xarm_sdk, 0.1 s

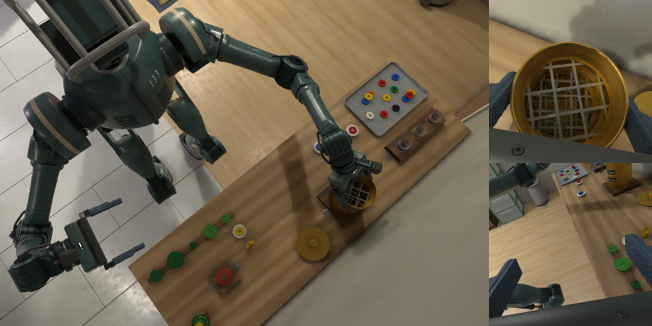R 392 -209 271, 11 93 -36, 98 -15 -9, 110. L 690 327 128, 63 9 -77, 15 -99 1, 103. Base. Camera 620 -41 1047, -21 18 -96, 63 77 0
right.set_servo_cartesian([391.9, -209.0, 271.1, -165.5, -68.1, 67.6])
right.set_gripper_position(850)
left.set_servo_cartesian([690.1, 327.1, 128.2, 179.4, -39.5, 9.1])
left.set_gripper_position(798)
base.move(0.0, 0.0, 0.0)

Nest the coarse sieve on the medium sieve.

left.set_servo_cartesian([690.1, 327.1, 128.2, 179.4, -39.6, 9.0])
left.set_gripper_position(850)
base.move(-0.1, 0.0, 0.0)
